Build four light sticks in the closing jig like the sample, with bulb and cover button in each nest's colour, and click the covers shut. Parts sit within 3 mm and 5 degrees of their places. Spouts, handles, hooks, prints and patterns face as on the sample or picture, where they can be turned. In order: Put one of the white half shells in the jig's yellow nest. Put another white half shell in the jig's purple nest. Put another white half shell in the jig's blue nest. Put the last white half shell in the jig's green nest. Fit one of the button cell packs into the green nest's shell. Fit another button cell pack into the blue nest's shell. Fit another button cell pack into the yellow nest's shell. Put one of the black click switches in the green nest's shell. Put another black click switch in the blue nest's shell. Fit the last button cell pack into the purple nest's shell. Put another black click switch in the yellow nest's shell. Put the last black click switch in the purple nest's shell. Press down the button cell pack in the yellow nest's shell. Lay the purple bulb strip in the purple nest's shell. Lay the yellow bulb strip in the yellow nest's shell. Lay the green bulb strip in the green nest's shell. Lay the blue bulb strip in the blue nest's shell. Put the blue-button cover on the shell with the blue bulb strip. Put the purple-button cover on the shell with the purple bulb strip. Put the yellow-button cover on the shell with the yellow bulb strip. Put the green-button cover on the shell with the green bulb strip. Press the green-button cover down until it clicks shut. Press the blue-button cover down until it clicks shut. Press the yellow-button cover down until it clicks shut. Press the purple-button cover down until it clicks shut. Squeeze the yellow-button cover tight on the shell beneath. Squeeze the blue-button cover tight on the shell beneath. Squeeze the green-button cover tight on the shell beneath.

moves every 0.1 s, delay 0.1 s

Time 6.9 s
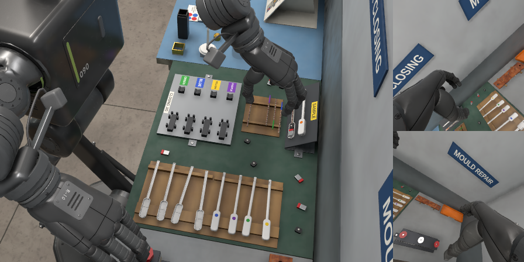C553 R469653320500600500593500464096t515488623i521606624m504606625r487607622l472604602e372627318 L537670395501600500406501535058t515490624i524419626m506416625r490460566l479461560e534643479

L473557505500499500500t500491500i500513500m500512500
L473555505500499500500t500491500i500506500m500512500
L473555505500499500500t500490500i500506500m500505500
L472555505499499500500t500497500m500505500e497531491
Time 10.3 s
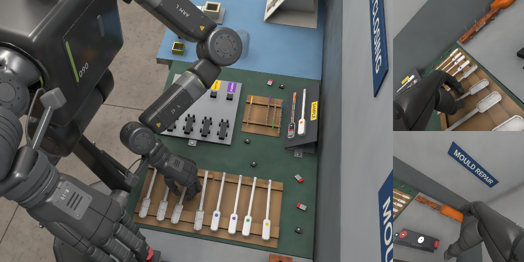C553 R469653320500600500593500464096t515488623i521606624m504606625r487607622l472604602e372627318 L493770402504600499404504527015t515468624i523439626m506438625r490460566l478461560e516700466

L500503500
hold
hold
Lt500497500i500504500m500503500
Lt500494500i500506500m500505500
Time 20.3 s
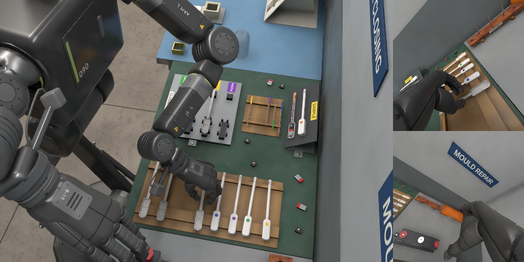C553 R469653320500600500593500464096t515488623i521606624m504606625r487607622l472604602e372627318 L506769398504600499401505515015t515468625i524439626m506438626r490460566l479461559e514704471

L500508501
L500506500
L500503500
hold
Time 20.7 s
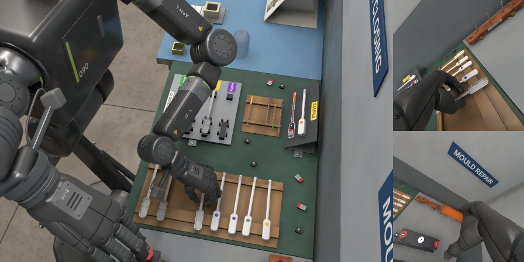C553 R469653320500600500593500464096t515488623i521606624m504606625r487607622l472604602e372627318 L505772398505600499401505515015t515468625i524439626m506438626r490460566l479461559e513706471

hold
Lt500496500i500504500m500503500
Lt500493500i500506500m500505500
Li500507500m500505500
Lt500494500i500507500m500506500
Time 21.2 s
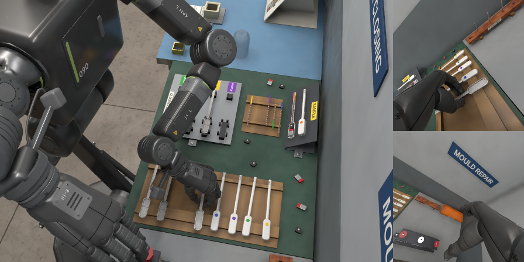C553 R469653320500600500593500464096t515488623i521606624m504606625r487607622l472604602e372627318 L505772398505600499401505515009t515465625i524442626m506440626r490460566l479461559e513706471

Lt501497499i499503499m500501499
Lt501493497i499504498m500502498r500500499
Lt501490496m500502498r500500497l500500498
Lt501490497i499504499m500504499l501500497
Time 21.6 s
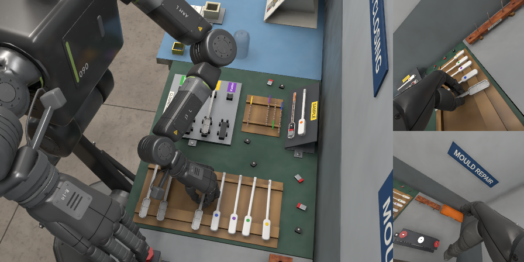C553 R469653320500600500593500464096t515488623i521606624m504606625r487607622l472604602e372627318 L505772398505600499401505515005t514463625i524445626m506442625r490460566l479461559e513706471

Lr500500497
Li499506498r500500497l501500497
hold
Lm500504498r500500497
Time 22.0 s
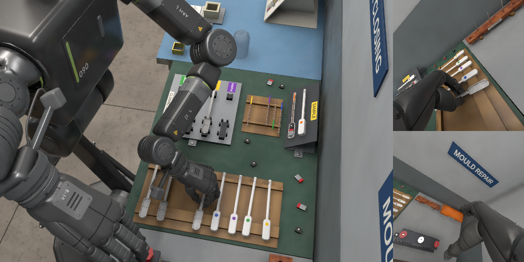C553 R469653320500600500593500464096t515488623i521606624m504606625r487607622l472604602e372627318 L505772398505600499401505515004t514462625i524444626m506442626r490460562l479461556e513706471

L500498501r500499498l500499498
L500496501
L501491502
L502485503t502491497i498504498r500499499l500499499
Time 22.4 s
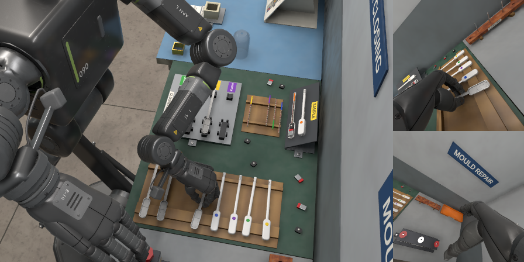C553 R469653320500600500593500464096t515488623i521606624m504606625r487607622l472604602e372627318 L505772398505600499401505515004t514463625i525445626m507443626r490460560l479461554e513706471

L504480511e511490508
L506479524e515487520
L510483538500501500500e516487534
L513489549e514488547
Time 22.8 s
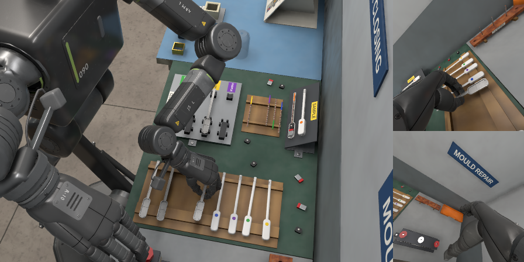C553 R469654319500600500593500464096t515488623i521606624m504606625r487607622l472604602e372627318 L507765402505600499401505515004t515462625i524445626m507443626r490459559l479459553e517702475

L515495556e512486554
L515498557500501501500e508484557
L515500558e504482559
L515500558500501500500e500480560
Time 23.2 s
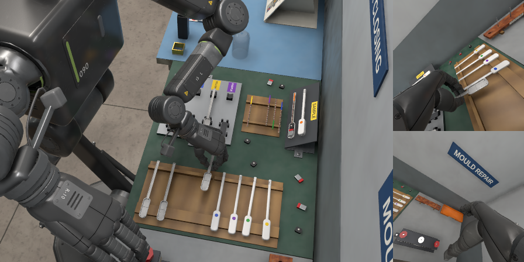C553 R469653320500600500593500464096t515488623i521606624m504606625r487607622l472604602e372627318 L512762422504600499401504517004t515462625i524445626m507443626r490459559l479459553e522697495

L514500558e495477560
L515500558499501500500e490474560
L515501556e486473557
L514504554e482475553
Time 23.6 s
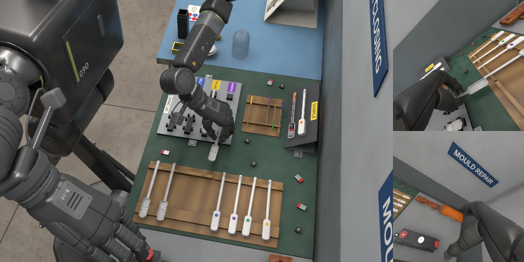C553 R469653320500600500593500464096t515488623i521606624m504606625r487607622l472604602e372627318 L517762442504600499402504518004t515462625i524445626m507443626r490459559l479459553e520688519

L513507548500501500500e480478544
L511509540e482482535
L509509532e485487525
L506507522e489492517
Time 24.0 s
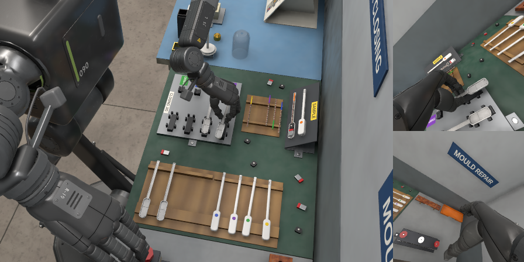C553 R469653320500600500593500464096t515488623i521606624m504606625r487607622l472604602e372627318 L523764465504600498402505519004t515462625i524445626m507443626r490459559l479459553e513679538

L504504514e493494511
L503503507
L502501503
L501500500500501500500
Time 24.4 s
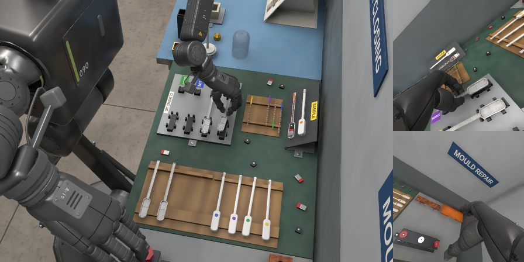C553 R469653320500600500593500464096t515488623i521606624m504606625r487607622l472604602e372627318 L524767471504600498402504519004t515462625i524445626m507443626r490459559l479459553e509676543

hold
hold
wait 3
L501500499
hold
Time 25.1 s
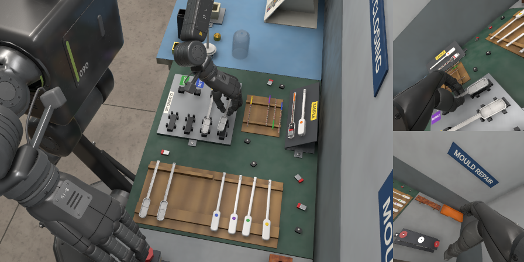C553 R469653320500600500593500464096t515488623i521606624m504606625r487607622l472604602e372627318 L524767471504600498402504520004t515462625i524445626m507443626r490459559l479459553e509676543

hold
Lt501492498i500504499m499505498r499499499
hold
hold
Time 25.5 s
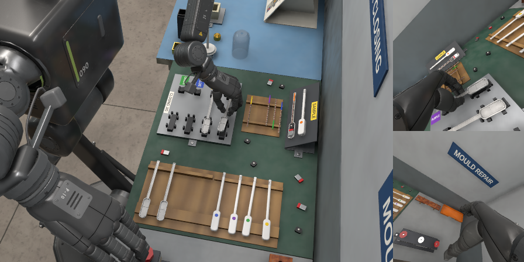C553 R469653320500600500593500464096t515488623i521606624m504606625r487607622l472604602e372627318 L525767471504600498402504520004t515462625i524444626m506443626r490458559l479459553e510676543

L501502500502498501500
L501505500504496501500
L501507499505495501500
L500507499505495501500
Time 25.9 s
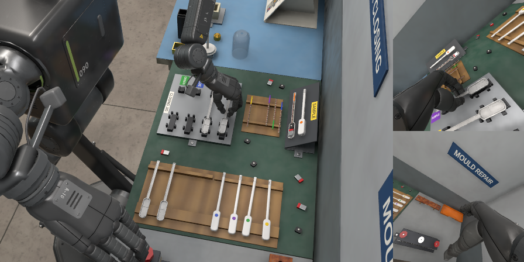C553 R469653320500600500593500464096t515488623i521606624m504606625r487607622l472604602e372627318 L525768471503600500402503518004t515463625i525444626m506443625r490458558l479459553e511677541

L500506499
L500505500t501493498i499503499m500503498
L501504501t500498500i500501500m500501500
Lt500501500i500499500m500499500
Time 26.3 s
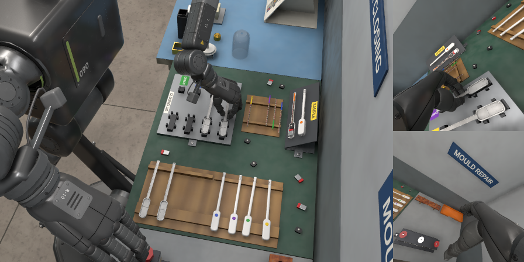C553 R469653320500600500593500464096t515488623i521606624m504606625r487607622l472604602e372627318 L524770471502600505401502513004t515463625i525444626m506443625r490458558l479459553e512680538

Lt500501500i500498500m500499500
Lt500502500i500498500m500498500
Lt500502500i500497500m500497500
Lt500505500i500495500m500495500r500500501l500500501
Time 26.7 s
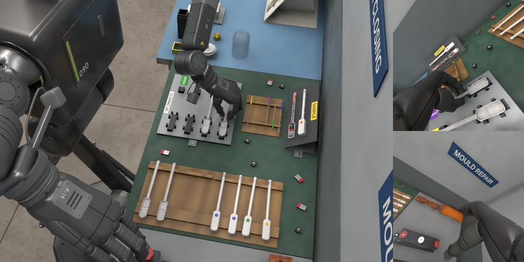C553 R469653320500600500593500464096t515488623i521606624m504606625r487607622l472604602e372627318 L524771471503600505401502513008t514465625i525443626m506442625r490458558l479459553e512681538

Lt501503500m500497500r500502503l500501504
Lt501502499i499498500m500499500r500502504
Lr500502504l500500503
Ll500500502
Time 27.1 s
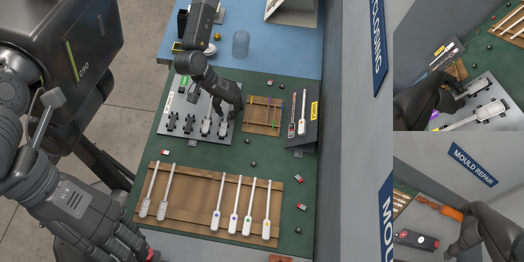C553 R469653320500600500593500464096t515488623i521606624m504606625r487607622l472604602e372627318 L524771471502600505401502513015t515468625i525438626m506438625r490460561l478460556e512681538

L500497501r500500502
L500492499t500499500r500500502l501500502
L499485497501500501500
L495480489501500503500t499500500r500500502e507493496
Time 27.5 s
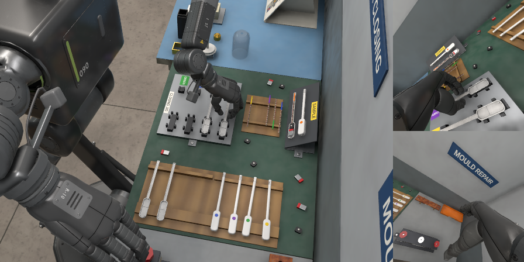C553 R469653320500600500593500464096t515488623i521606624m504606625r487607622l472604602e372627318 L524770471502600505401502513015t515468624i524439626m506438625r490460564l478460558e512680538

L488479478500500507500t500501500l500501501e512496487
L480483465500500510500e518504474
L475490455501501512500e521512462
L472495450501501511500e520519452
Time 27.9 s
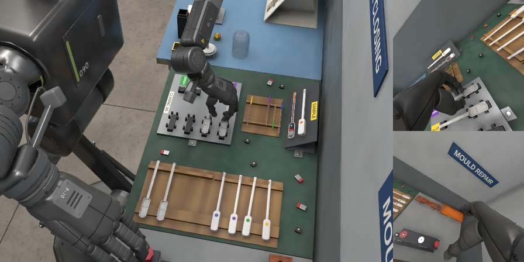C553 R469653320500600500593500464096t515488623i521606624m504606625r487607622l472604602e372627318 L518762461492600505401492513015t515469624i524439626m506438625r490460566l478461560e516679533

L470498448500501510500e517521447
L468499448500501507500e512524444
L469499450500501504500e507525443
L468500450499501501500e501526441
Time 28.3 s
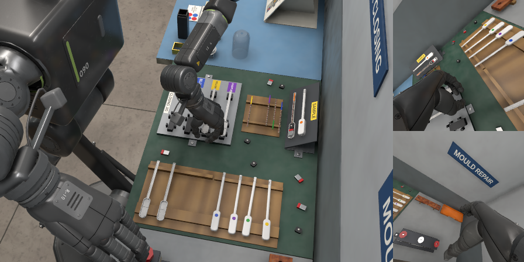C553 R469653320500600500593500464096t515488623i521606624m504606625r487607622l472604602e372627318 L505761440481598506403480515015t515469624i524439626m506438625r490460566l478461560e523687513

L468501450498501498500e495526439
L467502451497501495500e489525438
L469505454497501493500e483524441
L472508459497501491500e479522445
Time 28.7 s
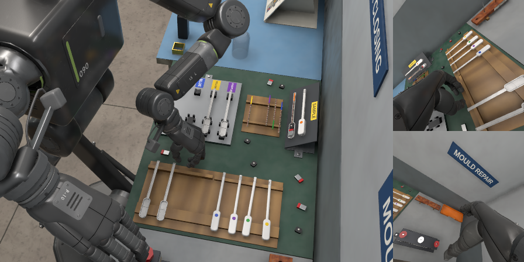C553 R469653320500600500593500464096t515488623i521606624m504606625r487607622l472604602e372627318 L492761420485599504403484516015t515469624i524439626m506438625r490460566l478461560e522697489

L476510465497501489500
L481510473497501489500
L486508482497501490500
L492506489498501493500
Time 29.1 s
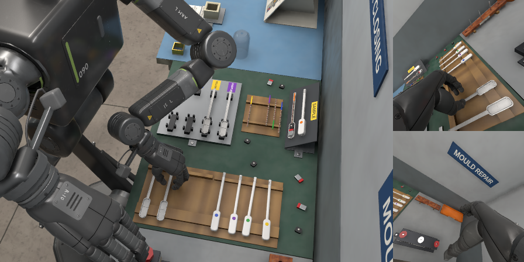C553 R469653320500600500593500464096t515488623i521606624m504606625r487607622l472604602e372627318 L483765406499600501402499518015t515469624i524439626m506438625r490460566l478461560e513705470

L496504495498501496500
hold
L501500500
hold
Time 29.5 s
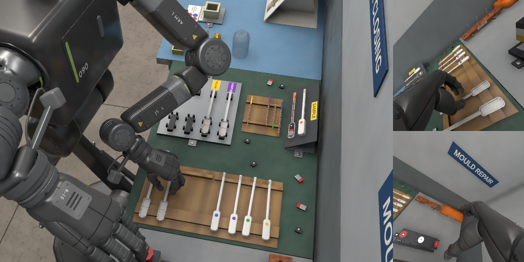C553 R469653320500600500593500464096t515488623i521606624m504606625r487607622l472604602e372627318 L482767404504600499402504519015t515469624i524439626m506438625r490460566l478461560e510707465

hold
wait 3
L500499502
hold
hold
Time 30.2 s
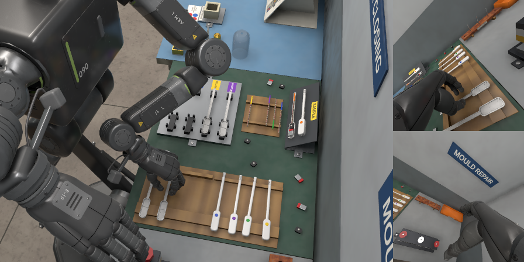C553 R469653320500600500593500464096t515488623i521606624m504606625r487607622l472604602e372627318 L482767404504600499402504519015t515469624i524439626m506438625r490460566l478461560e510707465

hold
L501503501
L501506501
L501509501
L501509501
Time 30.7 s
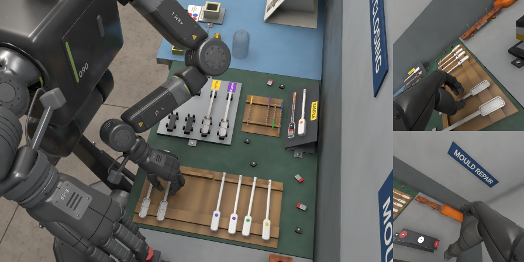C553 R469653320500600500593500464096t515488623i521606624m504606625r487607622l472604602e372627318 L482768404504600499402504519015t515469624i524439626m506438625r490460566l478461560e509708466

L501509501e498500497
L501506500
L501503500
hold
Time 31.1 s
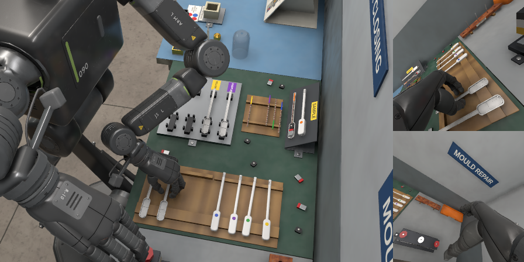C553 R469653320500600500593500464096t515488623i521606624m504606625r487607622l472604602e372627318 L482772404504600499402504519015t515469624i524439626m506438625r490460566l478461560e509708465

hold
Lt500497500i500504500m500503500
Lt500495500i500507500m500505500
Lm500505500
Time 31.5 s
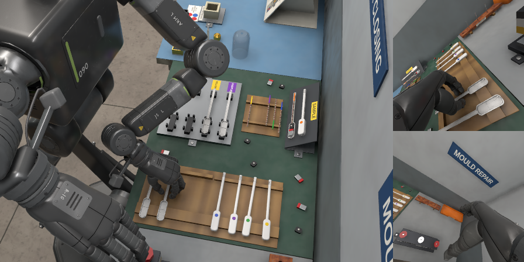C553 R469653320500600500593500464096t515488623i521606624m504606625r487607622l472604602e372627318 L482772404504600499402504519013t515467624i524440626m506440626r490460566l478461560e509708466

Lt500495500i500507499m500505500
Lt500498500i500506499m500505500
Li500503499m500501499
Lt501494498i499503499m500502499r500499499l501500499
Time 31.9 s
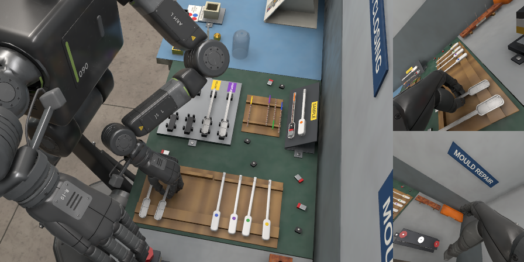C553 R469653320500600500593500464096t515488623i521606624m504606625r487607622l472604602e372627318 L482772404504600499402504519005t515466625i525446626m506445626r490460566l478461560e509708466

Lt501491497m500502498r500500497l501500497
Lt501491497i499504498m500504498
Lr500500497l501500497
Li498505498r500500497l501500497
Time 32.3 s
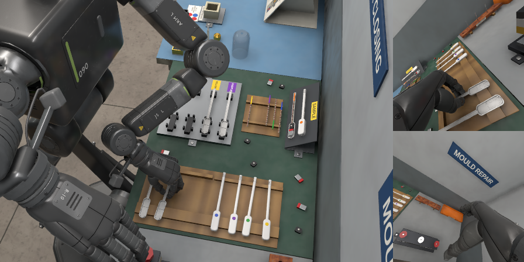C553 R469653320500600500593500464096t515488623i521606624m504606625r487607622l472604602e372627318 L482772404504600499402504519004t515464624i525446626m506444625r490460563l479461557e509708466

hold
Lr500499497l500499498
hold
hold
L501497501r500499499l500499499
